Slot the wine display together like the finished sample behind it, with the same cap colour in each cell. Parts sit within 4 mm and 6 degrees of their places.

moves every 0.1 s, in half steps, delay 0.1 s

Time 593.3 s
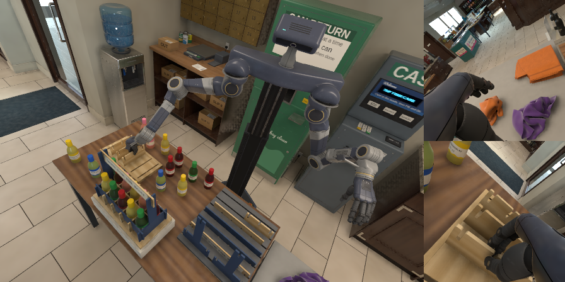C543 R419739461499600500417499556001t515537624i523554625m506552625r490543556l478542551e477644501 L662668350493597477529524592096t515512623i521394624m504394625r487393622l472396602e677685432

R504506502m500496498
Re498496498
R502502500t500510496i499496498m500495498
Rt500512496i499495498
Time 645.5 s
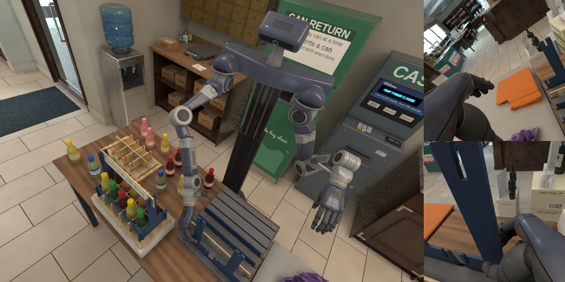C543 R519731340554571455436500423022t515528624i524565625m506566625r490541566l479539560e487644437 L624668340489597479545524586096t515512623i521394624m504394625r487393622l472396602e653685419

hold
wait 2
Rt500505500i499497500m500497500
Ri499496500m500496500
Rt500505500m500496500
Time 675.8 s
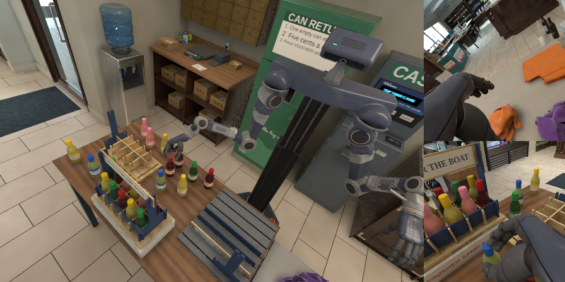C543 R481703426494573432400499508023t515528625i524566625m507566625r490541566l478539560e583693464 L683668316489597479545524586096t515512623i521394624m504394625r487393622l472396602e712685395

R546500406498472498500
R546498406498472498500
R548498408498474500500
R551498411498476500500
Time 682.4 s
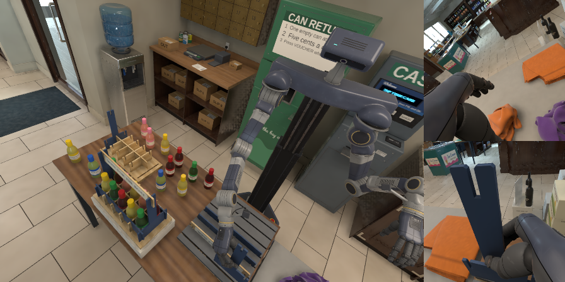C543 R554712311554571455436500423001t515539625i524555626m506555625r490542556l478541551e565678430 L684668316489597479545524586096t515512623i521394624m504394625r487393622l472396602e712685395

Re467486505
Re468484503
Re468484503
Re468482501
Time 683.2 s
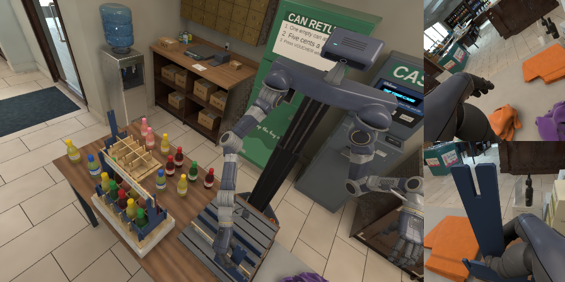C543 R554712311554571455436500423001t515539625i524555626m506555625r490542556l478541551e551671433 L684668316489597479545524586096t515512623i521394624m504394625r487393622l472396602e712685395

hold
hold
R502478504
R502454504
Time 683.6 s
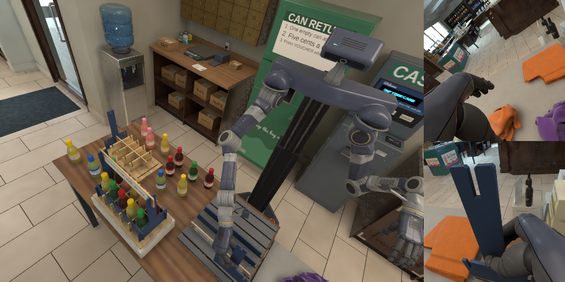C543 R554712311554571455436500423001t515539625i524555626m506555625r490542556l478541551e549670433 L684668316489597479545524586096t515512623i521394624m504394625r487393622l472396602e712685395

R500428502e478482500
R500410504e472474497
R499398508
R496398516500502500500t503515495r499501499
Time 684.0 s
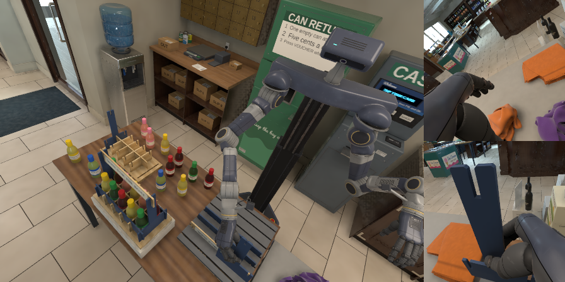C543 R554695311554571454436500423001t515539625i524555626m506555625r490542556l478541551e545667434 L684668316489597479545524586096t515512623i521394624m504394625r487393622l472396602e713685395

R486412541500510502500
R475432568500518504500
R467460589498524504500e491530569
R462486599498526504500
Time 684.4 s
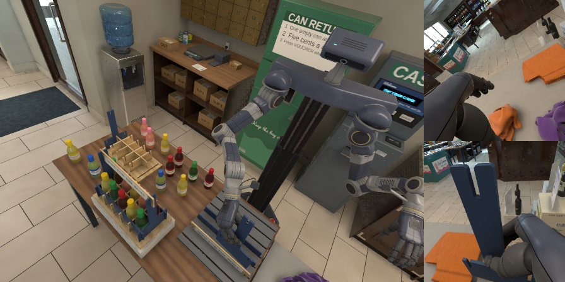C543 R549678321547572449428498430001t515539625i524555626m506555625r490543556l478541551e541666440 L684668316489597479545524586096t515512623i521394624m504394625r487393622l472396602e712685395

R461498603498526504500
R464500601500526504500
R464502601499526506500e541544573
R464502601499526506500e549542571
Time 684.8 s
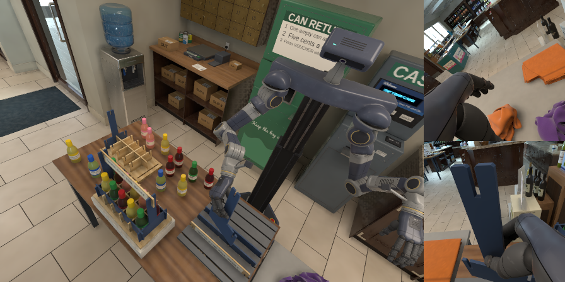C543 R540677343533572439415494447001t515539625i524555626m506555625r490543556l478541551e545677458 L683668316489597479545524586096t515512623i521394624m504394625r487393622l472396602e713685395

R464502601500526504500e562542563
R464502599498526504500e573540556
R462502599497526506500e582536547
R458502598499528506500e589532533
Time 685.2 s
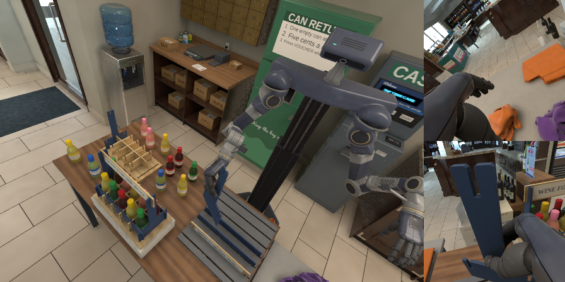C543 R531677365517571432406490466001t515539625i524555626m506555625r490543556l478541551e559686472 L683668316489597479545524586096t515512623i521394624m504394625r487393622l472396602e712685395

R454502594499528506500
R451502589499528506500
R445502587499528506500
R439502584499530506500
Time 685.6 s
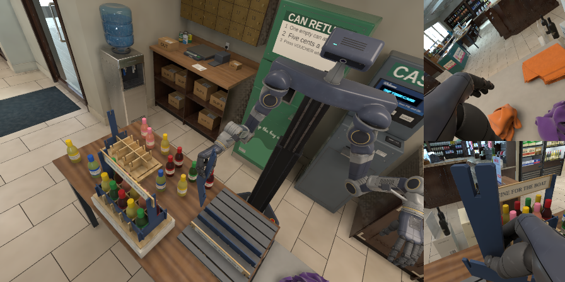C543 R519677385498571429402485488001t515539625i524555626m506555625r490543556l478541551e580692477 L684668316489597479545524586096t515512623i521394624m504394625r487393622l472396602e713685395

R434502580499530506500
R428502575497530506500
R422502570497530506500
R421500564497532506500e472498517
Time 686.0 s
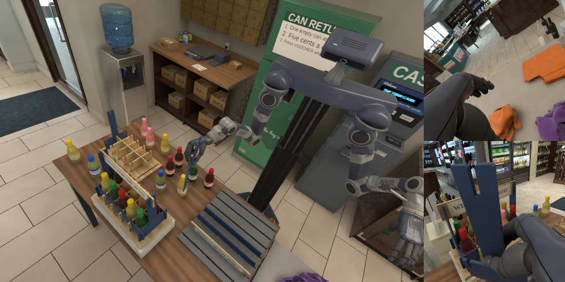C543 R503677402479569431402481511001t515539625i524555626m506555625r490543556l478541551e590694474 L684668316489597479545524586096t515512623i521394624m504394625r487393622l472396602e712685395

R419500562497532506500e459494524
R415502560499530506500
R416500558497530506500
R418500556497532506500
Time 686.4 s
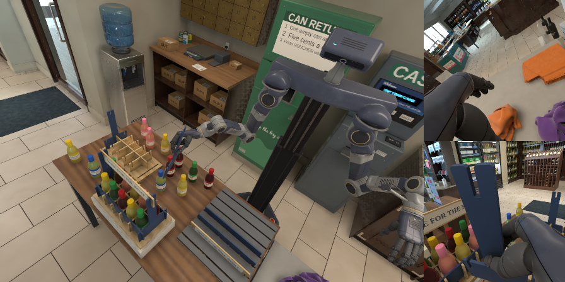C543 R483677416460567437409477533001t516539625i524555626m506555625r490543556l478541551e582693478 L683668316489597479545524586096t515512623i521394624m504394625r487393622l472396602e713685395

R416498556497532506500
R416500556497530506500e448484513
R420512556499530506500e455484509
R424528553499528506500e466490502
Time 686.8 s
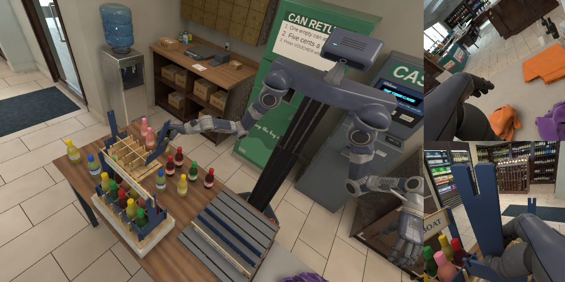C543 R463678428444564447420475554001t516539625i524555626m506555625r490543556l478541551e571690481 L683668316489597479545524586096t515512623i521394624m504394625r487393622l472396602e712685395

R444556538497522506500e488498495
R465584525498514504500
R487600511500506502500
R500604504
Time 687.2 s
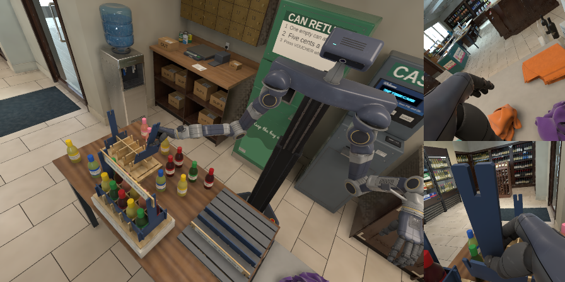C543 R451692436435562455429473565001t516539625i524555626m506555625r490543556l478541551e568689480 L683668316489597479545524586096t515512623i521394624m504394625r487393622l472396602e713685395

R504600500t501515495
R504590500e511504493
R504570500
R502546504
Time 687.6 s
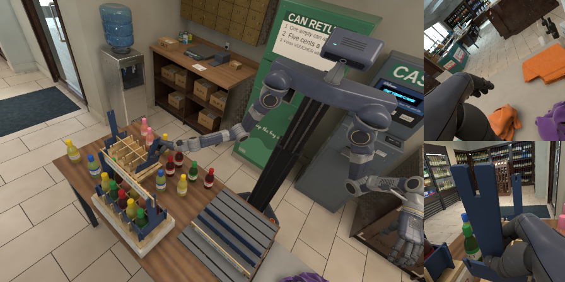C543 R451711435435562455429473565001t515539625i524555626m506555625r490543556l478541551e573691478 L683668316489597479545524586096t515512623i521394624m504394625r487393622l472396602e712685395

R502522502
hold
hold
hold
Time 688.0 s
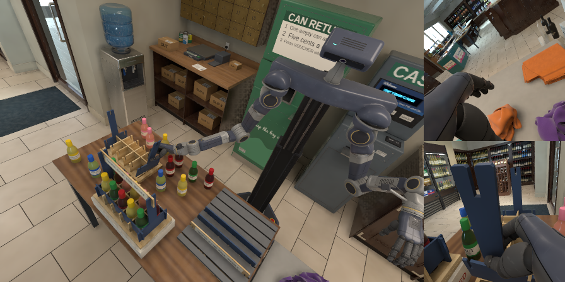C543 R451718436435562455429473565001t515539625i524555626m506555625r490543556l478541551e573691477 L683668316489597479545524586096t515512623i521394624m504394625r487393622l472396602e712685395

R502498502
hold
R497506506
R495514510502500502500
R495516510502498502500
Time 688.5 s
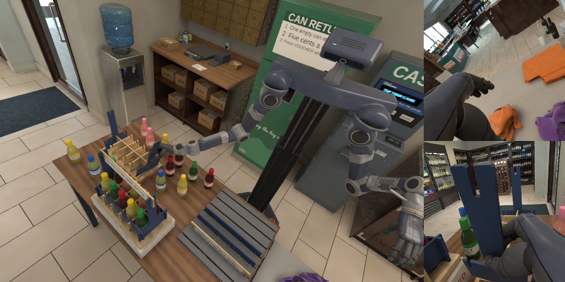C543 R451719436435562456430472565001t515539625i524555626m506555625r490543556l478541551e573691477 L683668316489597479545524586096t515512623i521394624m504394625r487393622l472396602e712685395

R499514508
R504508504
R506504499
hold
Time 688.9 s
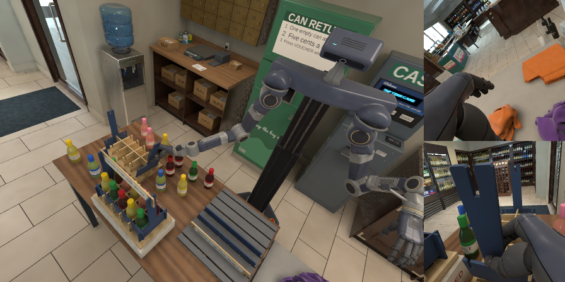C543 R451722437435561455429472564001t515539625i524555626m506555625r490543556l478541551e573691477 L683668316489597479545524586096t515512623i521394624m504394625r487393622l472396602e713685395

R502500500498500498500
R497498506495500493500
R493498511493498491500
R491498513493498491500
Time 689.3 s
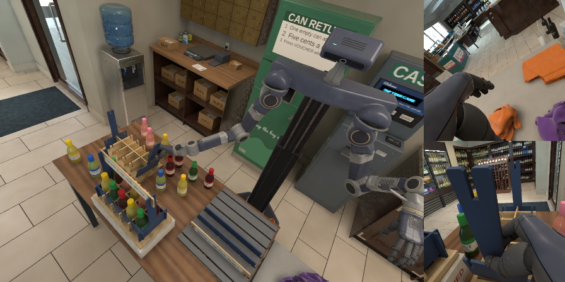C543 R450722437437562454428475565001t515539625i524555626m506555625r490543556l478541551e572691477 L683668316489597479545524586096t515512623i521394624m504394625r487393622l472396602e713685395

R493498513493498491500
R491496513493498491500
R491496511493500491500
R493498511493500491500
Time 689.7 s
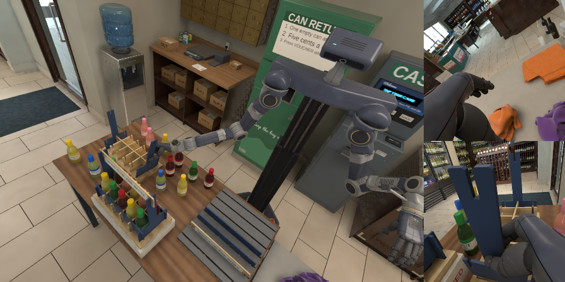C543 R448722439442564449426484565001t515539625i524555626m506555625r490543556l478541551e570690479 L683668316489597479545524586096t515512623i521394624m504394625r487393622l472396602e712685395

R491498513493498491500
R491498513493498491500
R493496511493500491500
R497498508
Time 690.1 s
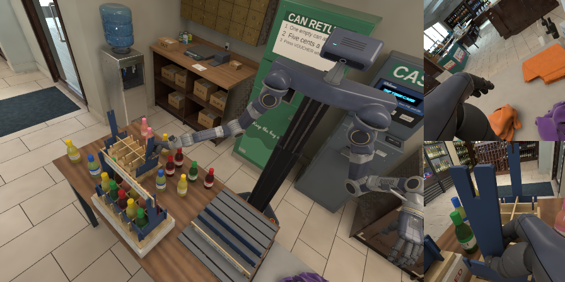C543 R446722441446565446425492565001t515539625i524555626m506555625r490543556l478541551e566688482 L683668316489597479545524586096t515512623i521394624m504394625r487393622l472396602e713685395

hold
hold
hold
hold
hold
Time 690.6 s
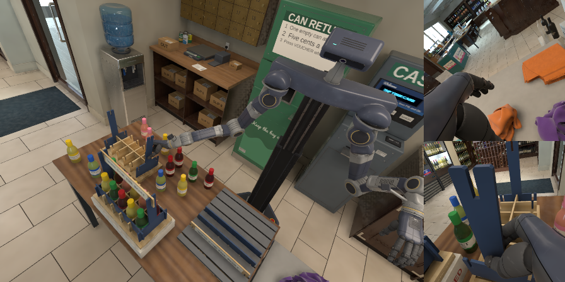C543 R446722442447565445425494565001t515539625i524555626m506555625r490543556l478541551e565687483 L683668316489597479545524586096t515512623i521394624m504394625r487393622l472396602e712685395

R502496500
hold
R502498500
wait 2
R501500506498498498500
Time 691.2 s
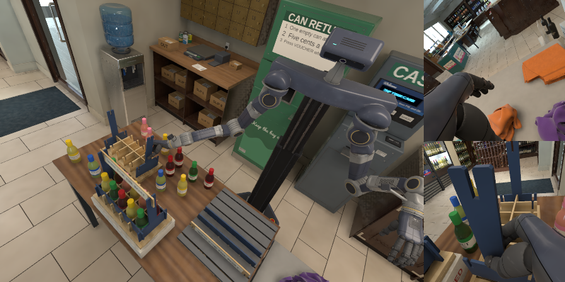C543 R446722442447565445425494565001t515539625i524555626m506555625r490543556l478541551e565687483 L683668316489597479545524586096t515512623i521394624m504394625r487393622l472396602e713685395

R501500508498498496500
R501498510499498494500
R501500508499498494500
R499500508499500494500
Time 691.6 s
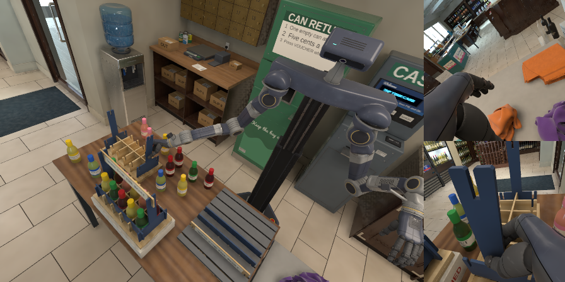C543 R446722443451566444423498564001t515539625i524555626m506555625r490543556l478541551e564687485 L683668316489597479545524586096t515512623i521394624m504394625r487393622l472396602e713685395

R500502504501500494500
R498502500505500494500
R496504496504500496500t503515494
R494504495502500496500e481490504
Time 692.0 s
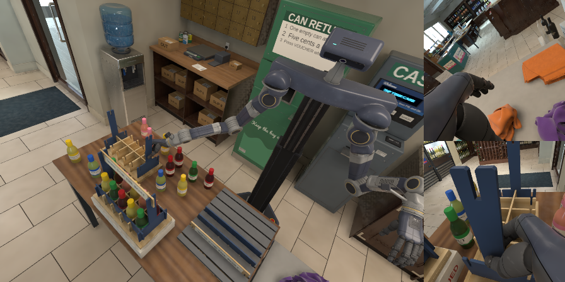C543 R445723443453569445423500564001t515539625i524555626m506555625r490543556l478541551e562685486 L683668316489597479545524586096t515512623i521394624m504394625r487393622l472396602e712685395

R494506497503500494500
R496506498503500494500
R496506496502500496500
hold
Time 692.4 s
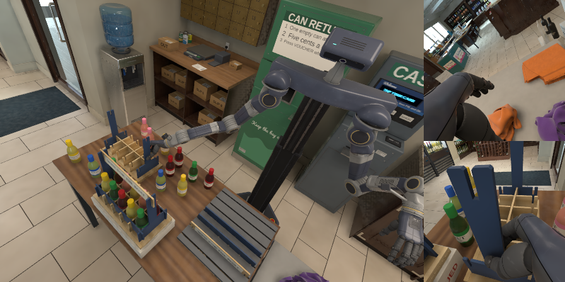C543 R444725442456572446423502564001t515539624i524555626m506555625r490543556l478541551e558683486 L683668316489597479545524586096t515512623i521394624m504394625r487393622l472396602e712685395

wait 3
Rt501511496i498494497m500494497
Rt500504499i499498499m500498499
Rt500499500i500501500m500501500
Rt500498500i500502500m500502500
Rt500497500i500504500m500503500
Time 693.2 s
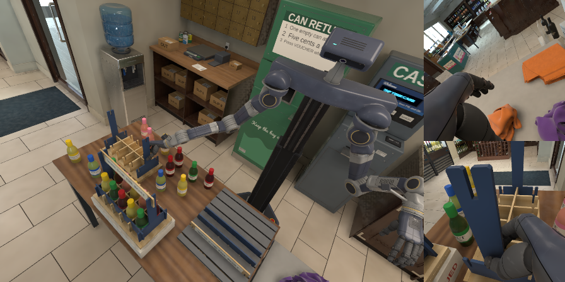C543 R444725442456572446424501564004t515537625i524556626m506556625r490543556l478541551e558683486 L683668316489597479545524586096t515512623i521394624m504394625r487393622l472396602e712685395

Rt500496500i500505500m500504500
Rt500492500i500509500m500509500r500499504l500499502
Rr500499503l501498505
Rr500498507l500499504
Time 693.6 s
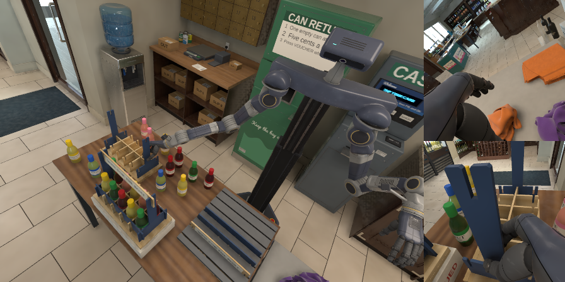C543 R443725442456572446424502564016t515531625i524563625m506562625r490542557l478541552e558683486 L683668316489597479545524586096t515512623i521394624m504394625r487393622l472396602e712685395

Rr500499504
Rr500500502l501499503
Rr500500502
Rl501499503
Rr500500502
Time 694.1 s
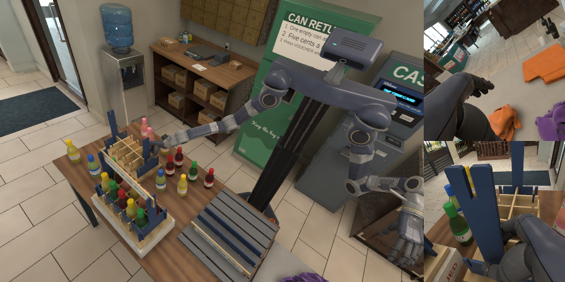C543 R443725442456572446424502564023t515528625i524566625m506566625r490541563l479539558e558683486 L683668316489597479545524586096t515512623i521394624m504394625r487393622l472396602e712685395

Rr500500502
R504496504r500500502l500500501
R511484513
R522468524
R533452536
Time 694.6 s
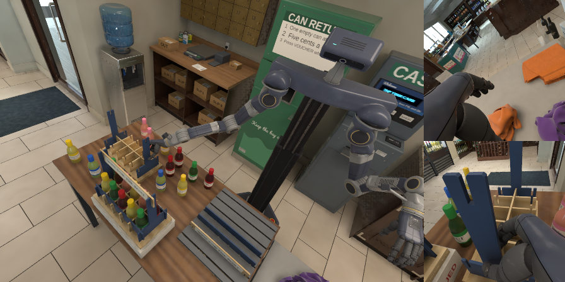C543 R445723444456572447424501565023t515528625i524566625m506566625r490541566l478539559e559683487 L683668316489597479545524586096t515512623i521394624m504394625r487393622l472396602e712685395

R542442537502498500500
R562450506506490501500e557524494
R579464470508482501500e572532461
R588474449512478501500e576532441
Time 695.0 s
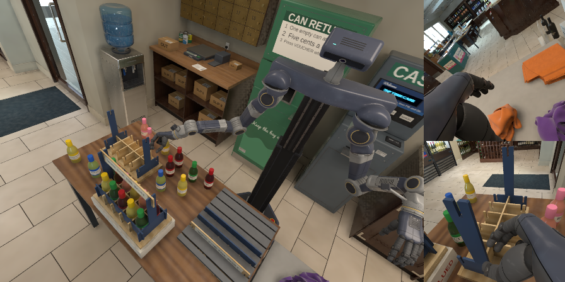C543 R456712447458574446421499561023t515528625i524566625m506566625r490541566l478539559e569687488 L683668317489597479545524586096t515512623i521394624m504394625r487393622l472396602e713685395

R589480441514476501500e575526437
R591484439514474501500e572518441
R591484441514474501500e571510453
R588482443512476501500
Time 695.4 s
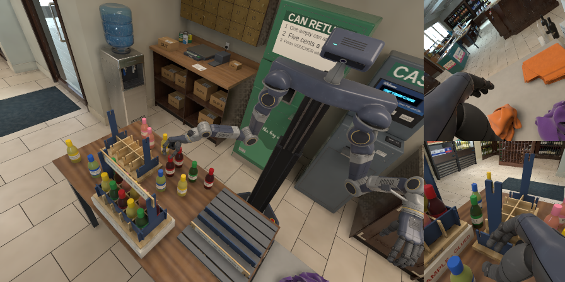C543 R476708434467579448411493545023t515528625i524566625m506566625r490541566l478539559e586693475 L683668316489597479545524586096t515512623i521394624m504394625r487393622l472396602e712685395

R589482441512476501500
R589484439512476501500
R589484441514476499500
R587482439514476499500
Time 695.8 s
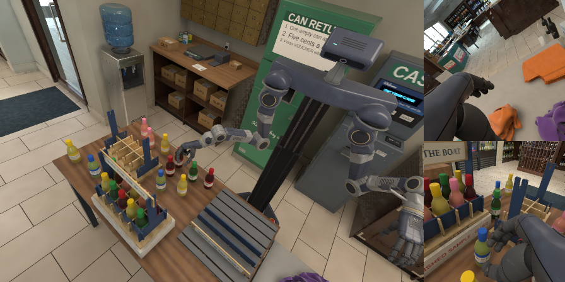C543 R496704421475583451405488527023t515528625i524566625m506566625r490541566l478539559e601693467 L684668316489597479545524586096t515512623i521394624m504394625r487393622l472396602e712685395

R587482439512476501500
R587484441512476501500
R586484443512476501500e538490498
R582484444512476501500e528492501
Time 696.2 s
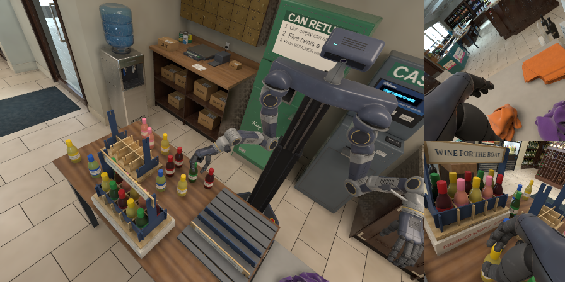C543 R516701408483588456401485508023t515528625i524566625m506566625r490541566l478539559e612691466 L684668316489597479545524586096t515512623i521394624m504394625r487393622l472396602e712685395

R576484447510478501500e513496507
R558488460508484499500e503498508
R539492476506490499500e497500506
R519496490e498502504
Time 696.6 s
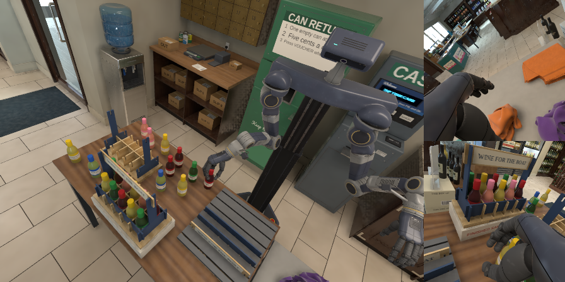C543 R532698397488591461401484493023t515528625i524566625m506566625r490541566l478539559e617690467 L684668316489597479545524586096t515512623i521394624m504394625r487393622l472396602e713685395

R504500498500498500500
hold
hold
hold
hold
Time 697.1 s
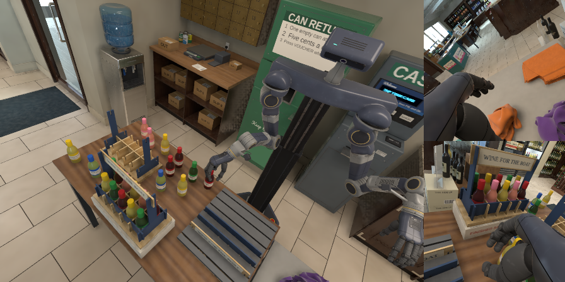C543 R533698396489592461402484491023t515528625i524566625m506566625r490541566l478539559e617690467 L684668316489597479545524586096t515512623i521394624m504394625r487393622l472396602e713685395

R500500504
R497500506
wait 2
R500500502
hold
B501497500
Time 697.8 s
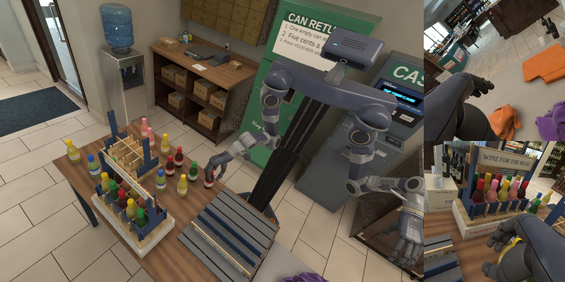C543 R533698396489592461402484491023t515528625i524566625m506566625r490541566l478539559e617690467 L684668316489597479545524586096t515512623i521394624m504394625r487393622l472396602e713685395

B503488500
B505474500
B507462500
B510452500
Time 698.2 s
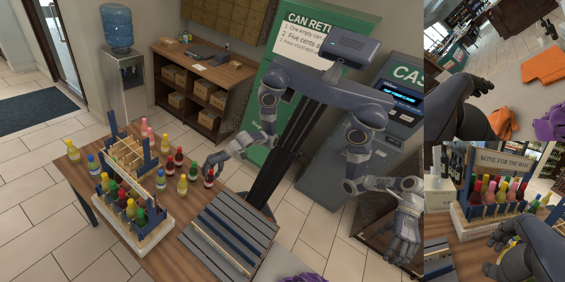C543 R527697398488592462402484491023t515528625i524566625m506566625r490541566l478539559e611690469 L678669318488597479545524586096t515512623i521394624m504394625r487393622l472396602e707685396

B511445500
B512442501
B512442501
B511445500
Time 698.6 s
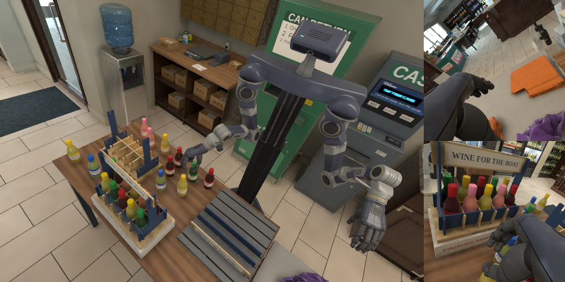C543 R501698407489592461402484491023t515528625i524566625m506566625r490541566l478539559e588690476 L651668327489597479545524586096t515512623i521394624m504394625r487393622l472396602e684685404

B510452500
B508461500
B505472500
B503485500
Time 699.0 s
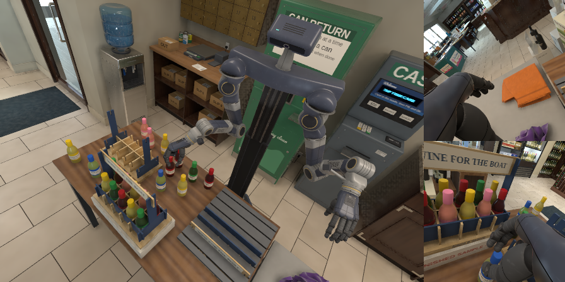C543 R481698413489592461402485491023t515528625i524566625m506566625r490541566l478539559e568690483 L632668333489597479545524586096t515512623i521394624m504394625r487393622l472396602e663685411

hold
hold
hold
hold
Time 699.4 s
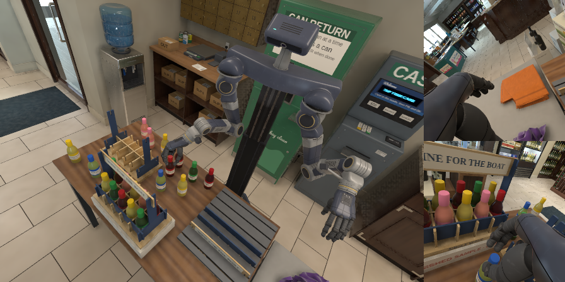C543 R481698413489592461402484491023t515528625i524566625m506566625r490541566l478539559e564690484 L632668333489597479545524586096t515512623i521394624m504394625r487393622l472396602e660685413

hold
hold
hold
hold
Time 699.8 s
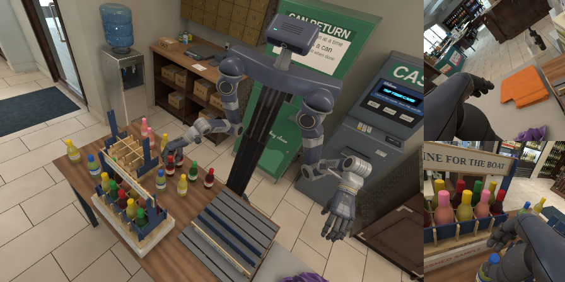C543 R480698414489592461402484491023t515528625i524566625m506566625r490541566l478539559e564690484 L631668334489597479545524586096t515512623i521394624m504394625r487393622l472396602e660685412

hold
hold
R515504491502496500500
R530512481504492500500
